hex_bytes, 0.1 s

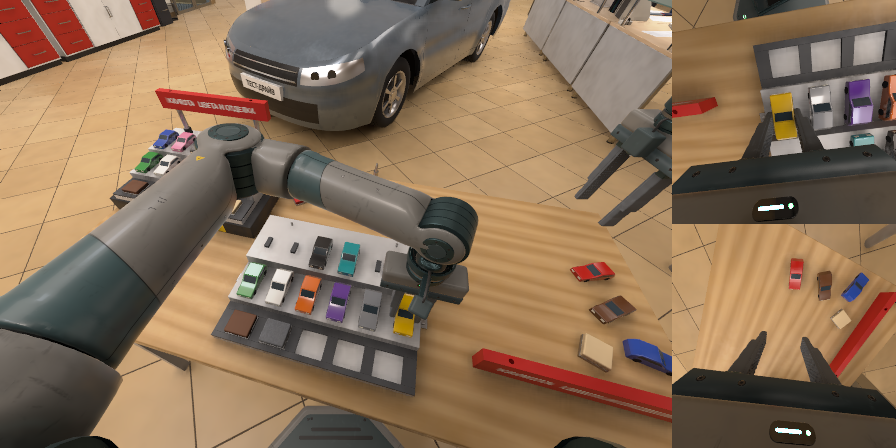R 515 363 370, -1 100 0, 1 0 -100, 64. L 141 521 222, 0 100 0, -97 0 26, 37. Base. Head 0 48. Camera 595, 0 75 67, 100 0 0

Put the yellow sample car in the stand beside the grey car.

7FE8057FA800800800806800800800800800800C90800800800800800
